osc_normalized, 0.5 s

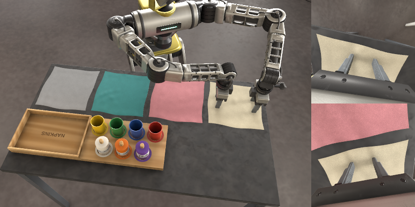R 404 159 13, 0 0 -100, -90 43 0, 53. L 477 311 13, 0 0 -100, 90 -43 0, 55. Base. Camera 980 -331 1003, -54 17 -82, 30 96 0

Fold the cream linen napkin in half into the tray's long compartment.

[-0.003, 0.000, 0.001, 0.002, -0.004, 0.001, 0.27, 0.000, 0.000, 0.000, -0.007, 0.002, 0.000, 0.27, 0.000, 0.000, 0.000]
